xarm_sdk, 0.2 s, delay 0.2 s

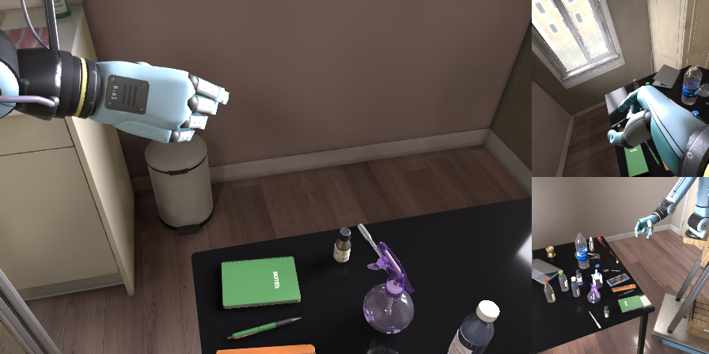R 484 436 481, -14 81 -57, 98 20 4, 27, tips 15 17 124, 15 75 125, 6 44 74, -10 40 66, -21 39 60. Camera 831 75 788, -42 61 -67, 83 56 -1
arm.set_servo_cartesian([484.3, 436.4, 481.0, 175.8, -55.4, 104.8])
arm.set_gripper_position(238)
arm.move_thumb(15.3, 17.2, 124.3)
arm.move_index(15.2, 74.7, 125.2)
arm.move_middle(6.0, 43.6, 74.3)
arm.move_ring(-10.0, 39.9, 66.2)
arm.move_little(-21.5, 38.9, 59.7)

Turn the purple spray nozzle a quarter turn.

arm.set_servo_cartesian([535.1, 493.0, 427.1, 159.0, -38.7, 121.8])
arm.set_gripper_position(175)
arm.move_thumb(15.2, 21.8, 124.3)
arm.move_index(15.2, 69.4, 125.2)
arm.move_middle(6.0, 43.7, 74.3)
arm.move_ring(-10.2, 40.2, 65.6)
arm.move_little(-20.6, 38.8, 60.0)
